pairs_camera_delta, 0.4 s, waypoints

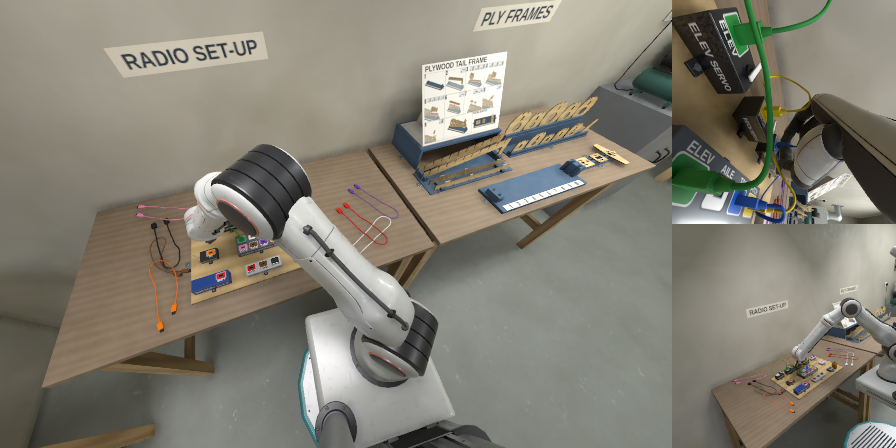R -236 -69 866, 69 13 71, -30 -84 45, 0, tips 21 56 154, 26 78 157, 9 64 89, -14 61 79, -32 60 72. Base. Camera 714, 0 -59 -81

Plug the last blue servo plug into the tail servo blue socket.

position x=+1 y=+5 z=+4 rotation rx=-0.4 ry=+0.2 rz=+0.3 thumb thumb_x=+7 thumb_y=+23 thumb_z=-13 index index_x=+4 index_y=-22 index_z=-14 middle middle_x=+0 middle_y=+0 middle_z=-1 ring ring_x=+0 ring_y=+0 ring_z=+0 little little_x=+1 little_y=+0 little_z=+0 | base forward=+0 left=+0 turn_left=+0.0
